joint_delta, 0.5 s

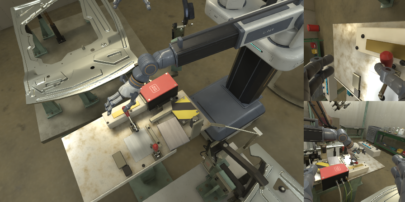R joints 36 96 86 80 -95 -6, 586 -262 336, 52 83 -18, 85 -49 19, 126, tips 0 -75 146, 12 74 147, -12 74 147. L joints -10 88 230 -10 -45 15, 860 55 127, 69 0 -72, -72 0 -69, 71, tips 0 44 145, 12 -44 147, -12 -44 147. Torso joints 715. Camera 896 521 863, -21 -49 -85, -86 51 -8

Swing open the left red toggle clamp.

R499500501500501501500 L496491501496509508507t500507500i500499500m500499500
